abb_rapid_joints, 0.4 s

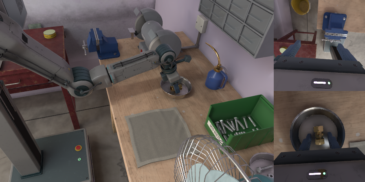R joints 34 -7 69 -6 -82 4, 743 -176 35, 35 0 -94, -2 -100 -1, 48. L joints -23 143 123 125 -43 29, 451 379 326, 0 0 -100, 0 -100 0, 110. Torso joints 881. Camera 360 -856 714, 20 70 -68, 96 -26 1
T_ROB_R: MoveAbsJ [33.7,-6.5,69.0,-6.4,-82.4,3.5], vmax, fine, tool0;
T_ROB_R: g_MoveTo 47.8;
T_ROB_L: MoveAbsJ [-23.3,142.9,123.4,125.4,-42.7,29.2], vmax, fine, tool0;
T_ROB_L: g_MoveTo 110.0;
Set_torso [880.7];

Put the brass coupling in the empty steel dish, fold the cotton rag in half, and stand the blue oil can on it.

T_ROB_R: MoveAbsJ [29.7,-4.8,83.4,-4.8,-92.8,1.7], vmax, fine, tool0;
T_ROB_R: g_MoveTo 27.8;
T_ROB_L: MoveAbsJ [-23.2,143.0,123.5,125.3,-42.7,29.3], vmax, fine, tool0;
